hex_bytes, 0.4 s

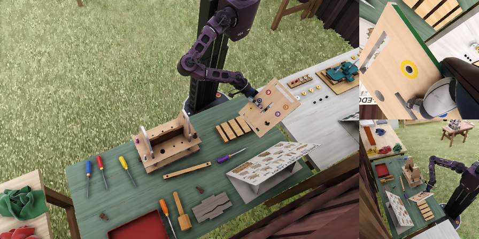R 435 988 640, 56 -1 -83, 48 82 32, 5, tips 14 29 104, 17 48 106, 3 45 105, -10 42 102, -23 42 92. Base. Camera 1300, 1 87 50, 100 -1 0

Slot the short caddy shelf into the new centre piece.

83451A9357626E24DDFFF800800800800800800800800800800800800800800800800800800
